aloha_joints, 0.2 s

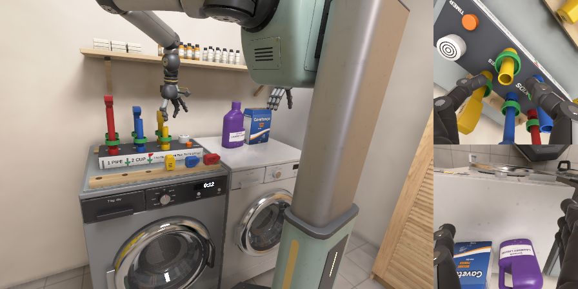R joints -23 110 19 143 -72 6 61, 325 -351 301, 0 0 -100, 0 100 0, 126, tips 0 -75 145, 23 74 147, 0 74 147, -23 74 147. L joints 97 32 -108 99 -70 -2 96, 558 149 236, 12 -4 -99, -49 86 -9, 47, tips 0 33 145, 23 -102 130, 0 -32 146, -23 -100 132. Torso joints 925. Base. Camera -321 548 409, 75 -58 -30, -59 -80 6
[1.690, 0.565, -1.886, 1.732, -1.224, -0.039, 1.683, 0.37, 0.000, 0.033, 0.145, 0.023, -0.102, 0.130, 0.000, -0.032, 0.146, -0.023, -0.100, 0.132, -0.409, 1.926, 0.327, 2.489, -1.253, 0.112, 1.066, 1.00, 0.000, -0.075, 0.145, 0.023, 0.074, 0.147, 0.000, 0.074, 0.147, -0.023, 0.074, 0.147, 0.925, 0.000, 0.000, 0.000]

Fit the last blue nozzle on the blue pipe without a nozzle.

[1.642, 0.592, -1.862, 1.841, -1.258, -0.062, 2.020, 0.37, 0.000, 0.033, 0.145, 0.023, -0.102, 0.130, 0.000, -0.032, 0.146, -0.023, -0.103, 0.128, -0.403, 1.926, 0.330, 2.490, -1.257, 0.118, 1.068, 1.00, 0.000, -0.075, 0.145, 0.023, 0.074, 0.147, 0.000, 0.074, 0.147, -0.023, 0.074, 0.147, 0.923, 0.000, 0.000, 0.000]
